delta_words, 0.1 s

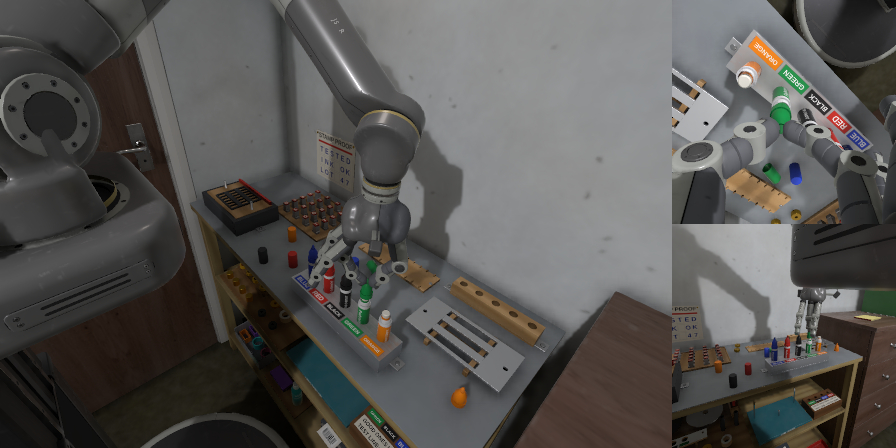R 66 424 460, -4 100 0, -98 -5 17, 1, tips 0 -16 175, 30 97 176, 0 8 176, -30 95 176. Base. Camera 584, 1 55 83, 100 -2 0

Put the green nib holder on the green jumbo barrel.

R left 1 down 4 tipaway 0 close 1t500510496i500500500m500486494r500500500 B500500500
